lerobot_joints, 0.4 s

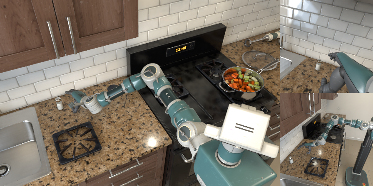R joints 32 98 -59 86 23 -52 130, 425 -755 145, 43 -36 -83, -5 -93 37, 90, tips 16 16 107, 23 122 116, 4 120 123, -13 118 117, -21 39 60. Torso joints 778. Base. Camera 506 275 1166, -31 -65 -70, -90 44 0
{"j1.pos": 32.3, "j2.pos": 97.8, "j3.pos": -58.7, "j4.pos": 85.7, "j5.pos": 23.1, "j6.pos": -51.8, "j7.pos": 130.4, "grip.pos": 94, "thumb_x.pos": 16.0, "thumb_y.pos": 15.9, "thumb_z.pos": 107.5, "index_x.pos": 22.8, "index_y.pos": 122.2, "index_z.pos": 116.2, "middle_x.pos": 4.0, "middle_y.pos": 119.7, "middle_z.pos": 123.1, "ring_x.pos": -13.3, "ring_y.pos": 117.8, "ring_z.pos": 117.4, "little_x.pos": -21.1, "little_y.pos": 39.1, "little_z.pos": 59.9, "t1.pos": 778.3, "forward.pos": 0.0, "left.pos": 0.0, "turn_left.pos": 0.0}

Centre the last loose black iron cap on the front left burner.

{"j1.pos": 30.6, "j2.pos": 109.7, "j3.pos": -70.0, "j4.pos": 84.0, "j5.pos": 30.4, "j6.pos": -32.7, "j7.pos": 123.7, "grip.pos": 94, "thumb_x.pos": 15.9, "thumb_y.pos": 14.9, "thumb_z.pos": 108.2, "index_x.pos": 22.7, "index_y.pos": 122.2, "index_z.pos": 116.0, "middle_x.pos": 4.0, "middle_y.pos": 119.4, "middle_z.pos": 123.1, "ring_x.pos": -13.2, "ring_y.pos": 117.5, "ring_z.pos": 117.6, "little_x.pos": -21.2, "little_y.pos": 39.1, "little_z.pos": 60.0, "t1.pos": 777.4, "forward.pos": -0.2, "left.pos": 0.1, "turn_left.pos": 0.0}
